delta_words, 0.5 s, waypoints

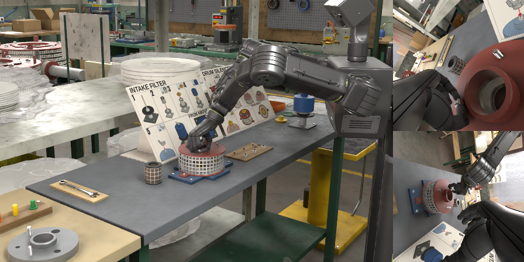R 108 383 1816, -52 84 15, -27 0 -96, 72, tips 13 -3 104, 18 82 105, 4 81 105, -11 82 102, -23 82 89. L 14 531 1557, 6 98 -18, 96 0 30, 2, tips 15 -29 90, 15 -50 91, 6 -36 60, -8 -34 53, -18 -34 48. Base. Camera 614, 0 28 96, 100 -1 0

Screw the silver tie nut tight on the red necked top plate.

R near 2 tipaway 0 close 1t500499500i500500499m500501500r500499500l500500500 L left 3 up 2 near 2 cw 59 close 2t500493497i501506497m500500495r500500497l501500497 B500500500
